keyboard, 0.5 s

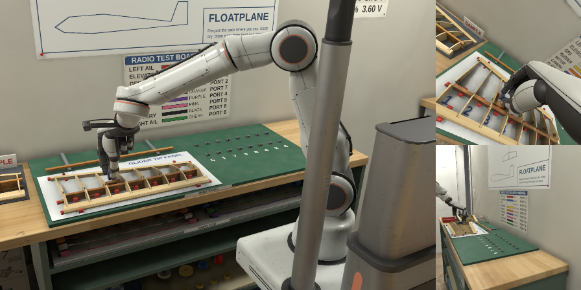R -288 599 1170, -4 100 3, -47 -5 88, 9, tips 22 52 177, 34 82 178, 9 82 178, -14 59 83, -31 57 76. Camera 669, 2 40 92, 100 -4 0

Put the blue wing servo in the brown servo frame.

> d1 f11 x9
